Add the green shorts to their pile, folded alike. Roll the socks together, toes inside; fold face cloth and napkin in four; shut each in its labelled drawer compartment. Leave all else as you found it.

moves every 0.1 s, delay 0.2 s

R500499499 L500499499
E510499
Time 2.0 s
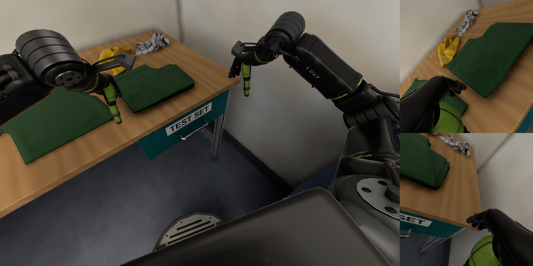C553 R536581371500600499467501594096t515488623i521606624m504606625r487607622l472604602e604563312 L439575337500600501532500405096t515512623i521394624m504394625r487393622l472396602e386549271 E481553

L499499499 E534495
E567490
R499498499 E599486
E621482
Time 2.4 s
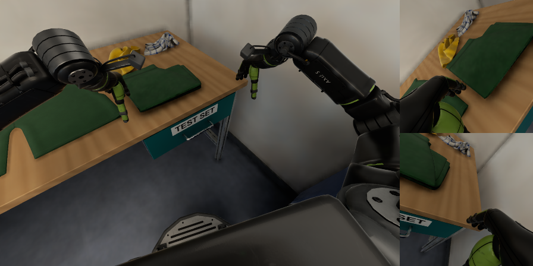C552 R547581368500600499475501597096t515488623i521606624m504606625r487607622l472604602e610563303 L447575342500600500524500403096t515512623i521394624m504394625r487393622l472396602e389549280 E486552

E629481
R499499499 E621482
E597486
E562491
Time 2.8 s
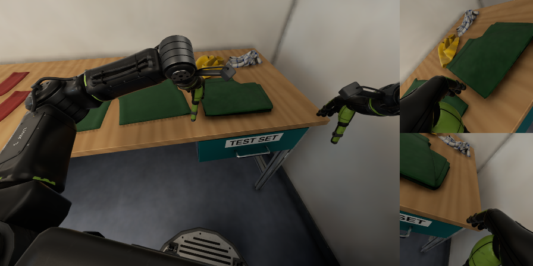C548 R607582327500600499526501597096t515488623i521606624m504606625r487607622l472604602e630564240 L507576353500600500473500404096t515512623i521394624m504394625r487393622l472396602e427551327 E515548

hold
hold
hold
hold
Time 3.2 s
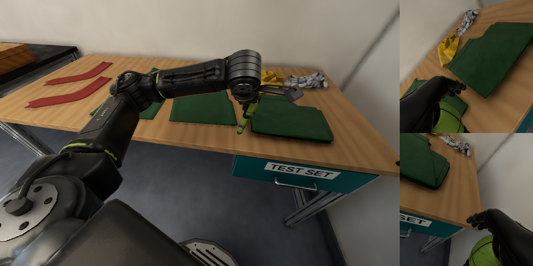C545 R629583294499600499551501586096t515488623i521606624m504606625r487607622l472604602e628565203 L540577346500600500448500414096t515512623i521394624m504394625r487393622l472396602e455551343 E531546

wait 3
E514496
E541487
E575475
E603466
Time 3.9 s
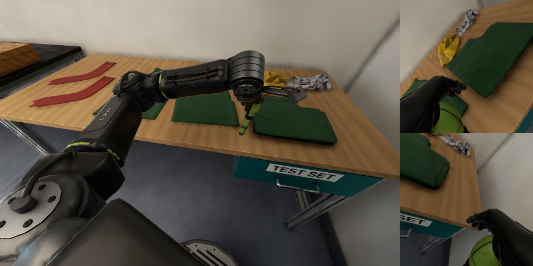C545 R630583291499600499553501585096t515488623i521606624m504606625r487607622l472604602e627565201 L542577345500600500447500415096t515512623i521394624m504394625r487393622l472396602e457552344 E532546

E618461
E616461
E597468
E563479
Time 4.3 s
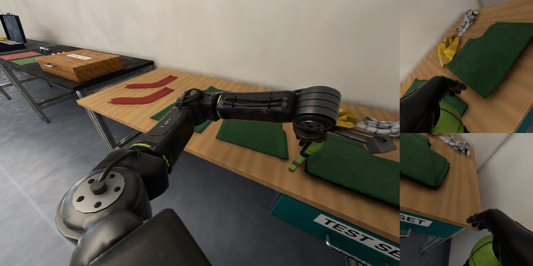C538 R643585236499600500581501559096t515488623i521606624m504606625r487607622l472604602e606567154 L582579319500600500419500442096t515512623i521394624m504394625r487393622l472396602e503554350 E554538

hold
hold
hold
hold
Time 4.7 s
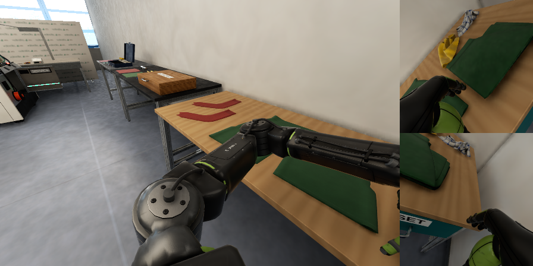C532 R637588189499600500595501530096t515488623i521606624m504606625r487607622l472604602e576570122 L607582287500600500404500471096t515512623i521394624m504394625r487393622l472396602e542556342 E573532

hold
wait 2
E492500
E477501
E454503
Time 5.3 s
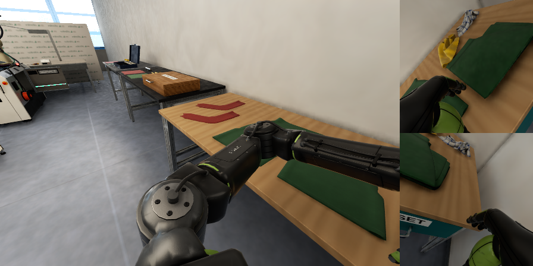C531 R636588185499600500596501528096t515488623i521606624m504606625r487607622l472604602e574570121 L608582284500600500404500473096t515512623i521394624m504394625r487393622l472396602e544557341 E574532

E430504
E406506
E384507
E364508
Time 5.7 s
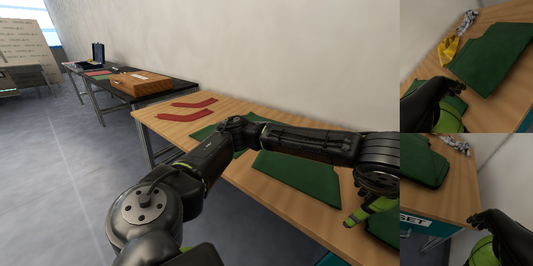C532 R642588215499600500588501547096t515488623i521606624m504606625r487607622l472604602e595570139 L593582306500600500412500453096t515512623i521394624m504394625r487393622l472396602e519556347 E562532

E348509
E336509
E327510
E322510
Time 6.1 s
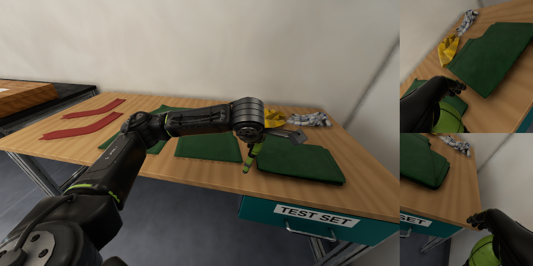C534 R630587287499600499554501584096t515488623i521606624m504606625r487607622l472604602e627569197 L543581342500600500446500416096t515512623i521394624m504394625r487393622l472396602e459556342 E533534

E322510
E326510
E334510
E346509
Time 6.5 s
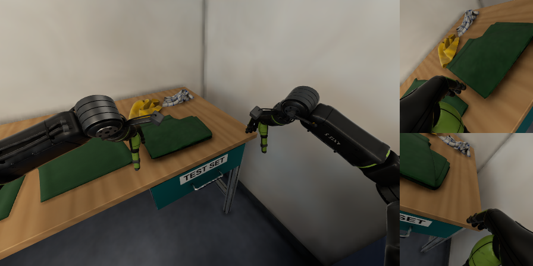C536 R553586361500600499479501598096t515488623i521606624m504606625r487607622l472604602e613568294 L452580340500600500520500402096t515512623i521394624m504394625r487393622l472396602e392555280 E488536

E362508
E381507
E403505
E428504
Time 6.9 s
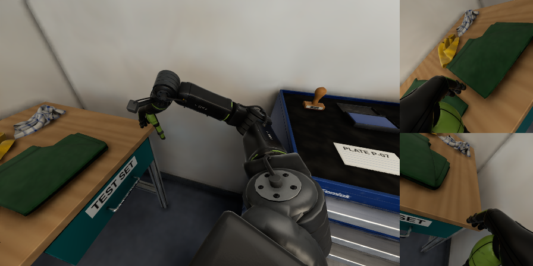C539 R446585361501600499417501556096t515488623i521606624m504606625r487607622l472604602e536567354 L389579275500600500582500443096t515512623i521394624m504394625r487393622l472396602e387554191 E444539

E454503
hold
hold
hold
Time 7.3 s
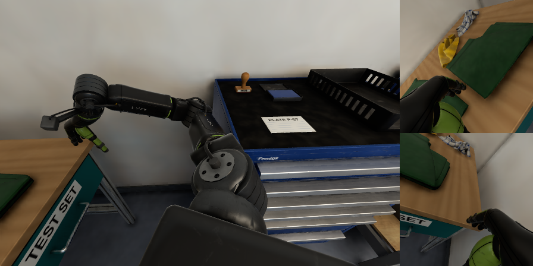C540 R410585339501600500404501529096t515488623i521606624m504606625r487607622l472604602e498567360 L380579241500600500595500470096t515512623i521394624m504394625r487393622l472396602e403553159 E428540

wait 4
E506500
E526501
E555502
E588503
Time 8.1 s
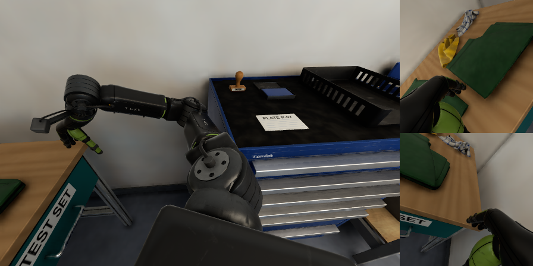C540 R407585336501600500403501526096t515488623i521606624m504606625r487607622l472604602e494567359 L380579237500600500596500473096t515512623i521394624m504394625r487393622l472396602e405553156 E426540

E616504
E637505
E648506
E649506
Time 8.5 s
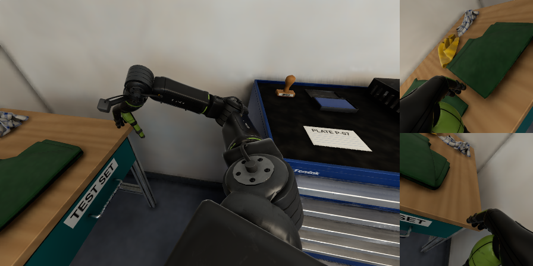C540 R446585361501600499417501556096t515488623i521606624m504606625r487607622l472604602e536567355 L389578276500600500582500443096t515512623i521394624m504394625r487393622l472396602e387553191 E444541

E639506
E619505
E590503
E555502
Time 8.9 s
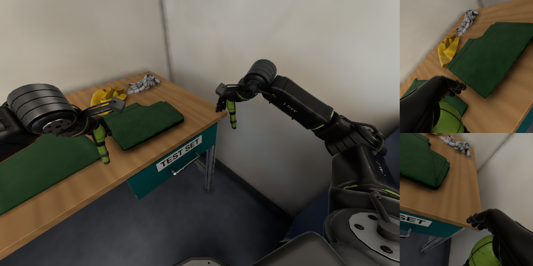C542 R536584368500600499467501594096t515488623i521606624m504606625r487607622l472604602e604566309 L439578334500600500532500405096t515512623i521394624m504394625r487393622l472396602e386553268 E481542

hold
hold
hold
hold
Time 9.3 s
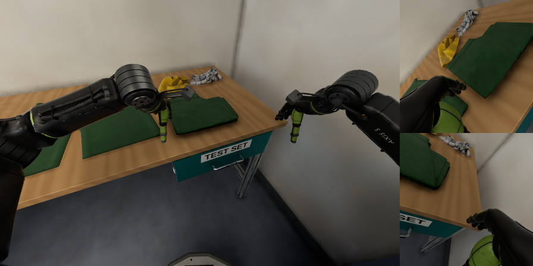C543 R577584351500600499498501600096t515488623i521606624m504606625r487607622l472604602e623566274 L474578348500600500501500400096t515512623i521394624m504394625r487393622l472396602e403552301 E499543

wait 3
R499496499 L499497499
R499491499e500493500 L499492499e500493500
R499486499e500486500 L499486499e500486500
R499481499e500482500 L500481499e500482500
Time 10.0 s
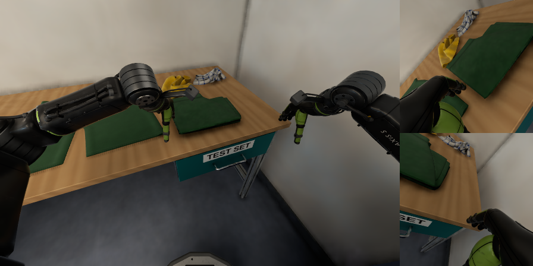C543 R578583350500600499499501600096t515488623i521606624m504606625r487607622l472604602e624566272 L475577349500600500500500400096t515512623i521394624m504394625r487393622l472396602e404552303 E500543

R499477499e499480501 L499477499e501480500
R499473499e499478502 L499473499e501477500
R500474499e500478501 L499475499e500477500
R500479499e500480500 L499479499e500480500
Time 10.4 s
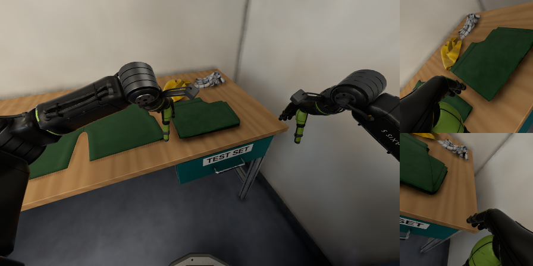C543 R578583350500600499499501600096t515488623i521606624m504606625r487607622l472604602e624566273 L475577349500600500500500400096t515512623i521394624m504394625r487393622l472396602e404552303 E500543

R499478499e500480501 L499479499e500481500
R499480499e499482501 L500481499e500482500
R499481499e500482500 L499481499e500482500
R499481499e500482500 L499481499e500482500
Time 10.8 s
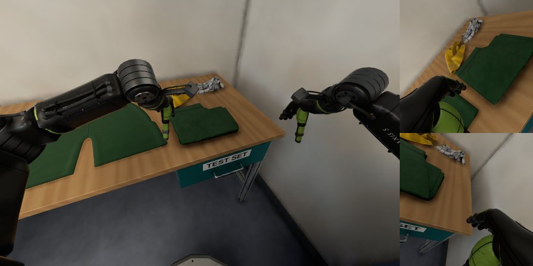C543 R578582350500600499499501600096t515488623i521606624m504606625r487607622l472604602e624565273 L475576349500600500500500400096t515512623i521394624m504394625r487393622l472396602e404551303 E500543

R499480499e500482500 L499481499e500482500
R499480499e499481500 L499480499e500481500
R499478499e500479500 L499478499e500479500
R499478499e500479500 L499478499e500480500
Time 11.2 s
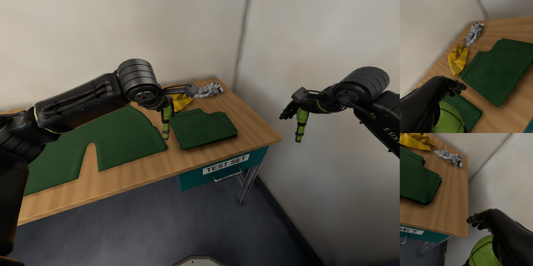C543 R578582350500600499499501600096t515488623i521606624m504606625r487607622l472604602e624564273 L475576349500600500500500400096t515512623i521394624m504394625r487393622l472396602e404550303 E500543

R499478499e500480500 L499479499e500480500
R499478499e500480501 L500479498e500479500
R499481499e500483501 L499481498e500482500
R500484499e499486500 L499484499e500486500
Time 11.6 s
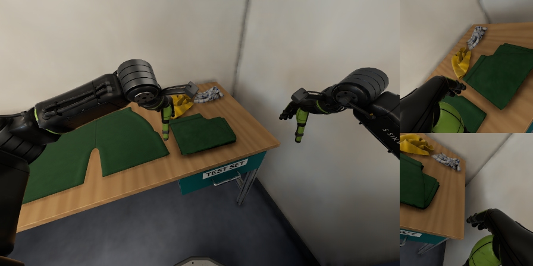C543 R578582350500600499499501600096t515488623i521606624m504606625r487607622l472604602e624565273 L475576349500600500500500400096t515512623i521394624m504394625r487393622l472396602e404552302 E500543

R499484499e500483499 L499484499e500484500
R499485499e500482498 L499486499e499483499
R499490498e500489499 L499491499
hold
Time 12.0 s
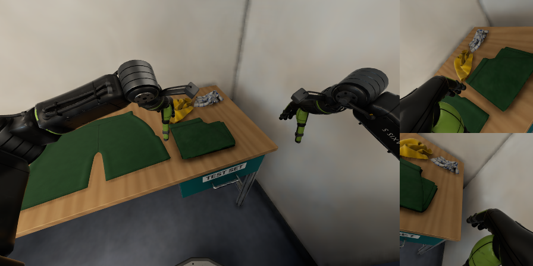C543 R578583350500600499499501600096t515488623i521606624m504606625r487607622l472604602e624565272 L475576348500600500500500400096t515512623i521394624m504394625r487393622l472396602e404552302 E500543

hold
hold
L499498499
hold
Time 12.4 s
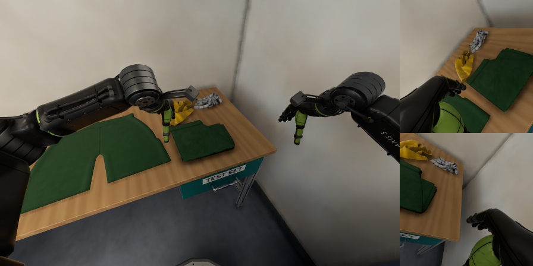C543 R578584349500600499499501600096t515488623i521606624m504606625r487607622l472604602e624566272 L475578348500600500500500400096t515512623i521394624m504394625r487393622l472396602e404553302 E500543

B501502501
B503508505
B507517511
B511527518
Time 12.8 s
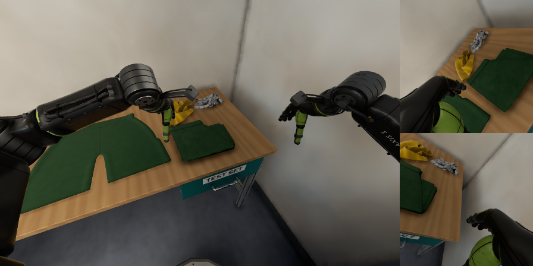C543 R578584349500600499499501600096t515488623i521606624m504606625r487607622l472604602e623566272 L475578348500600500500500400096t515512623i521394624m504394625r487393622l472396602e404552302 E500543

B515537525
B518546530
B520552534
B521557537
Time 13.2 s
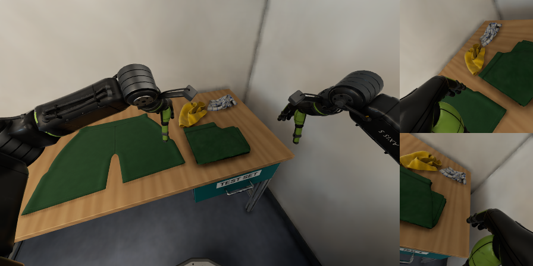C543 R577584350499600499499501600096t515488623i521606624m504606625r487607622l472604602e622566273 L474578349500600500500500400096t515512623i521394624m504394625r487393622l472396602e401553302 E500543

B522560539
B523561539
B523560539
R500499499 B522558538
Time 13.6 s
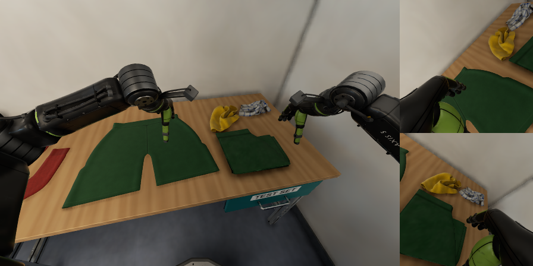C543 R577584349500600499499501600096t515488623i521606624m504606625r487607622l472604602e628566269 L475578348500600500500500400096t515512623i521394624m504394625r487393622l472396602e408552302 E500543

B520553536
B518547531
B515540526
B512531521
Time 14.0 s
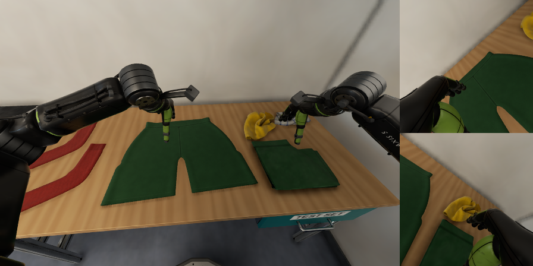C543 R578584349500600499499501600096t515488623i521606624m504606625r487607622l472604602e625566271 L475578348501600500500500400096t515512623i521394624m504394625r487393622l472396602e405552301 E500543

B509522515
B505512507
hold
hold
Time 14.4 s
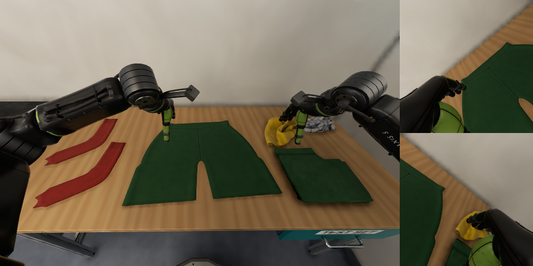C543 R578583349500600499499501600096t515488623i521606624m504606625r487607622l472604602e626566271 L476578348501600500500500400096t515512623i521394624m504394625r487393622l472396602e405552302 E500543

hold
hold
hold
hold
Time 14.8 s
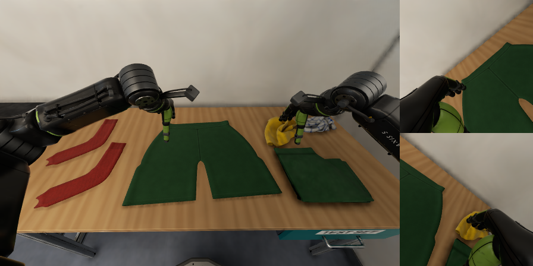C543 R578584349500600499499501600096t515488623i521606624m504606625r487607622l472604602e623566272 L475578348500600501500501400096t515512623i521394624m504394625r487393622l472396602e403552302 E500543

hold
hold
hold
hold
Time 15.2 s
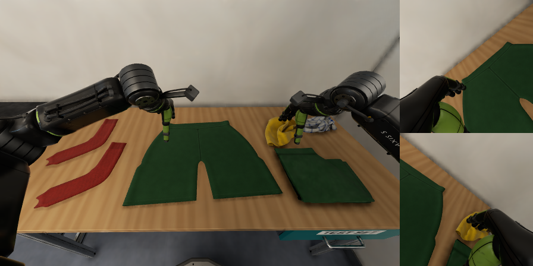C543 R578584350500600499499501600096t515488623i521606624m504606625r487607622l472604602e624566272 L475578348500600500500500400096t515512623i521394624m504394625r487393622l472396602e404552302 E500543

E500507
E500525
E500543
E500547
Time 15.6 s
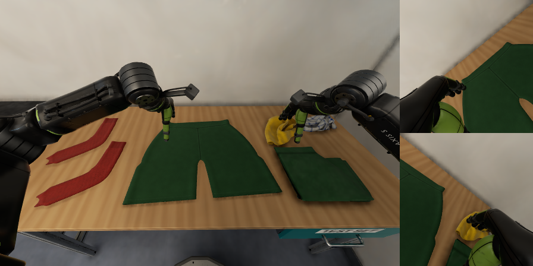C544 R578584350500600499499501600096t515488623i521606624m504606625r487607622l472604602e624566272 L475578349500600500500500400096t515512623i521394624m504394625r487393622l472396602e404552302 E500544

hold
hold
hold
hold
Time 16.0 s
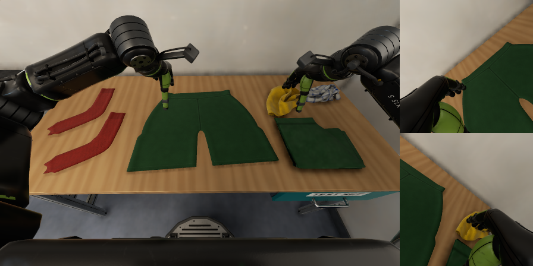C553 R578581353500600499499501600096t515488623i521606624m504606625r487607622l472604602e624562275 L475574352500600500500500400096t515512623i521394624m504394625r487393622l472396602e404549305 E500554

hold
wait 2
B500502499
B502508493
B505520484
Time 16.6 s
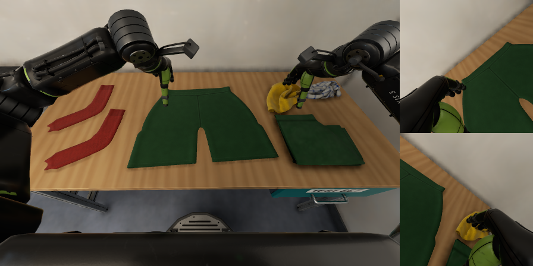C554 R578580353500600499499501600096t515488623i521606624m504606625r487607622l472604602e624562275 L475574352500600500500500400096t515512623i521394624m504394625r487393622l472396602e404549305 E500554

B509532473
B512543465
B514551458
B516556454
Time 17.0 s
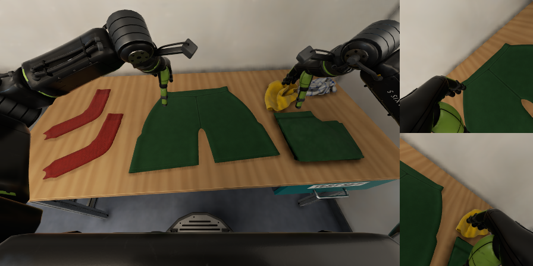C554 R577581353499600499499501600096t515488623i521606624m504606625r487607622l472604602e621562276 L474574352500600500500500400096t515512623i521394624m504394625r487393622l472396602e401549306 E500554

B517559451
B517558451
B516555454
B514550459
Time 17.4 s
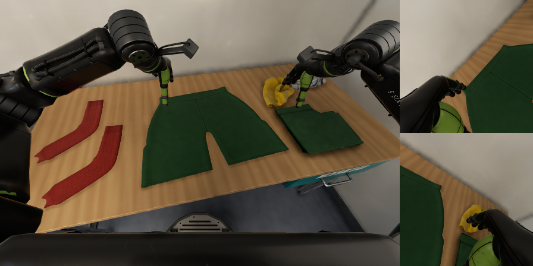C554 R578580353500600499499501600096t515488623i521606624m504606625r487607622l472604602e626562277 L475574352501600500500500400096t515512623i521394624m504394625r487393622l472396602e406549303 E500554

B511542465
B508532474
B505520484
B502508493
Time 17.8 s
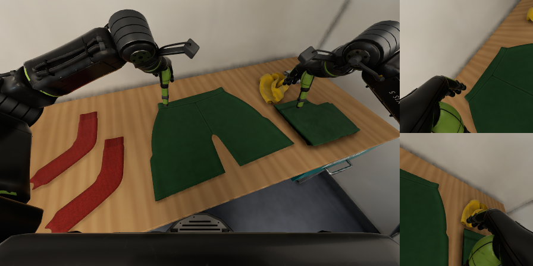C554 R578580353500600499499501600096t515488623i521606624m504606625r487607622l472604602e627562276 L476575352501600500500500400096t515512623i521394624m504394625r487393622l472396602e406549304 E500554

hold
hold
hold
hold
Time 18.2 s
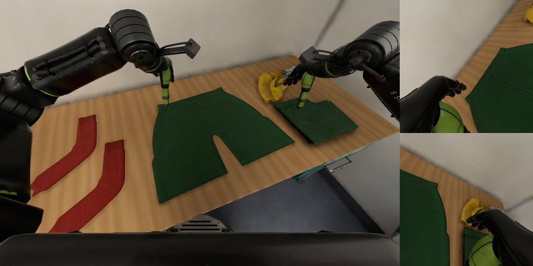C554 R578580353500600499499501600096t515488623i521606624m504606625r487607622l472604602e624562274 L476574352500600500500500400096t515512623i521394624m504394625r487393622l472396602e404549306 E500554

L496500500
hold
hold
hold
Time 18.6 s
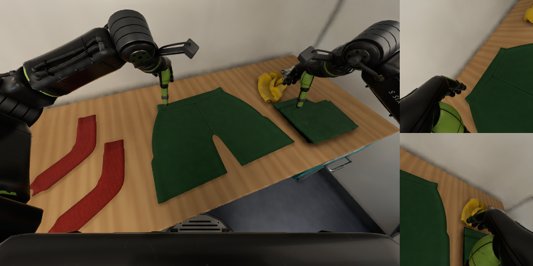C554 R578580353500600499499501600096t515488623i521606624m504606625r487607622l472604602e624562275 L475574352500600500500500400096t515512623i521394624m504394625r487393622l472396602e404549305 E500554

hold
L497504502500503500500t500499500i500501500r500501500l500501500
L494510506501506501500t500493502i500503501m500502500r500504500l500503502
L491516510501510502500t500497501i500503501m500504500
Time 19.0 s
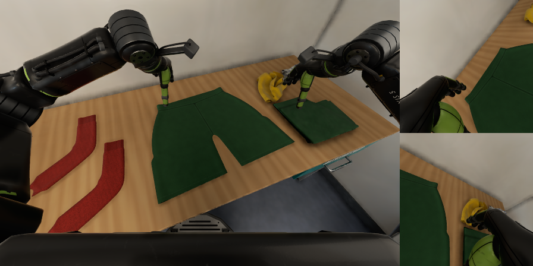C554 R578580353500600499499501600096t515488623i521606624m504606625r487607622l472604602e624562275 L475575352500600500499500400096t515512623i521394624m504394625r487393622l472396602e404549305 E500554

L489520512502513502500t500496501i500505501m500505500r500505500
L489522513502514502500m500505500l500502501
L489522513502514502500t500493501i500504501m500501500r500505500l500504502
L489521514502514501500t500497500i500503500m500504500
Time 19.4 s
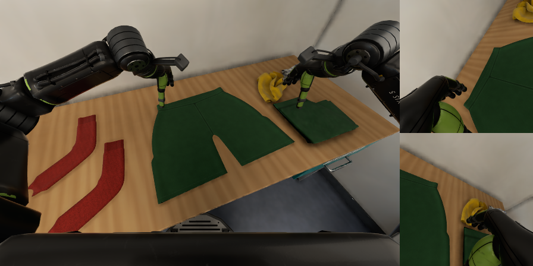C554 R578580353500600499499501600096t515488623i521606624m504606625r487607622l472604602e624562275 L471583357497600502483502401093t515507625i521400626m504398625r488398622l472399604e400553302 E500554

L489521514502514501500t500493501i500504500m500502500r500505500l500504502
L489522513502514502500t500499499i500502499m500504500r500504500l500501500
L489522513502514502500t500498499i500502499m500505500r500505500l501502501
L489521513502514502500t500499499i500503500m500505500r500504500
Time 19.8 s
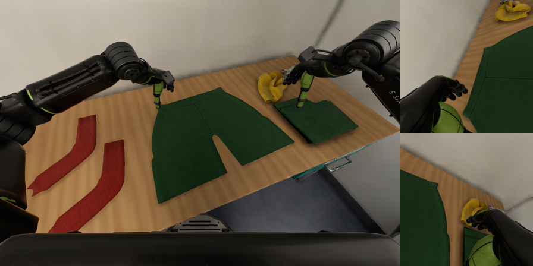C554 R578580353500600499499501600096t515488623i521606624m504606625r487607622l472604602e624562275 L467592364495600506462504408083t515501625i521405626m504402625r488404622l472403606e396558298 E500554

L489522513502514502500t500496500i500505500m500505500r500505500l500506503
L489521514502514502500t500495500i500506500m500505500l500503501
L489522514502514502500t500495500m500505500r500505500l500504501
L490521514502514502500t500495500i500505500m500505500l500504501
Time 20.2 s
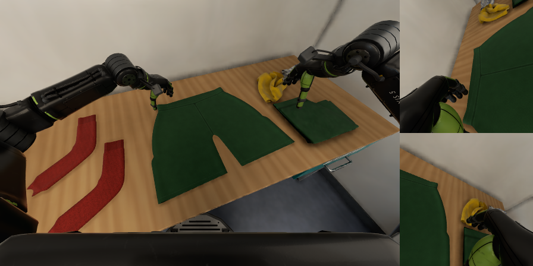C554 R578580353500600499499501600096t515488623i521606624m504606625r487607622l472604602e624562275 L462603371493599509443504418075t515498624i521409625m504408625r488410622l472407608e394562296 E500554

L490522513502514502500t500495500i500505500m500505500r500505500l500507501
L490521513502514502500t500495500i500505500m500505500r500504500
L489521513502514502500i500502500m500501500r500505500l500505500
L489521514502514502500t500486499i500507500m500504500r500504500l500503500
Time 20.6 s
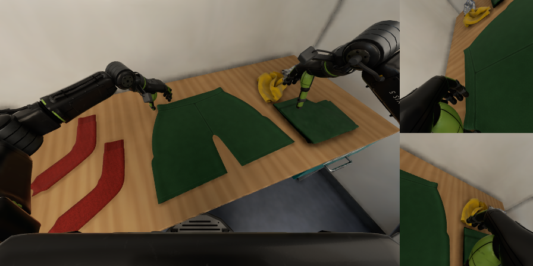C554 R578580353500600499499501600096t515488623i521606624m504606625r487607622l472604602e624562275 L458613377492599513426504432062t515492624i521415625m504414625r488415622l472414609e395565296 E500554

L490521514502514502500t500496500i500505500m500505500r500505500l500504500
L490519512502512502500t500497500
L491516510502511502500t500501500i500502500m500505500r500503500l500503500
L494512507501509502500t500494500i500503500m500501500
